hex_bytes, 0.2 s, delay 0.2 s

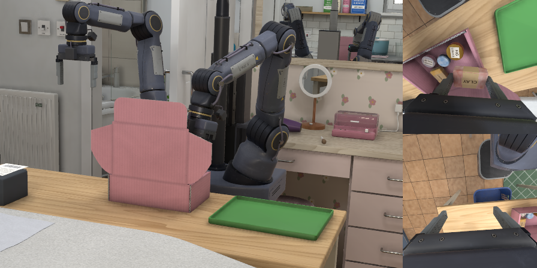R -393 287 2125, 0 100 0, 94 0 -35, 110. L -19 443 1746, -20 96 -17, 66 0 -75, 75. Base. Camera 567, 1 21 98, 100 -3 0

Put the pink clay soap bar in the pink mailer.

80080080080080080000076175E8647708045E35DA800800800
